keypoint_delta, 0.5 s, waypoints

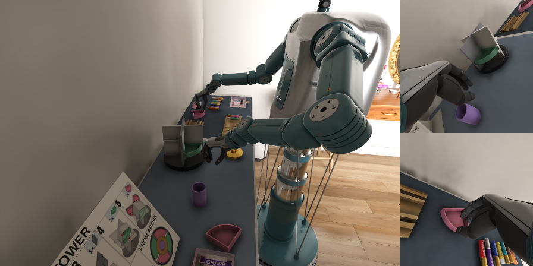R 5 588 1391, 0 100 0, -79 0 61, 23, tips 15 28 125, 24 66 126, 6 66 126. L 43 515 688, -14 99 9, 86 16 -48, 14, tips 15 -32 124, 24 -61 125, 7 -62 125. Base. Camera 1465, -1 49 87, 100 2 0

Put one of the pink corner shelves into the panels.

R498501500496501503504500498t500500500i500500500m500500500 L500500500504501498496499502t500500500i500500500m500500500 B500500500
